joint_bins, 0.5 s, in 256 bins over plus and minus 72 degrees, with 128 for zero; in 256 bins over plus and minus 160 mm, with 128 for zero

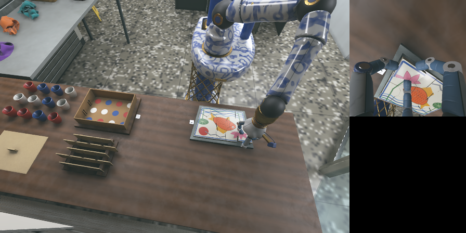R joints -57 62 -49 101 62 48 60, 502 171 35, 1 -1 -100, 13 -99 1, 40, tips 0 -29 132, 24 12 132, -25 13 132. Torso joints 587. Base. Camera 873 -97 753, -52 -8 -85, -15 99 0

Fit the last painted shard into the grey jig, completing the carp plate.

128 129 129 127 129 127 128 45 128 128 128 127 128 127 128 128 128 128 128 128 128
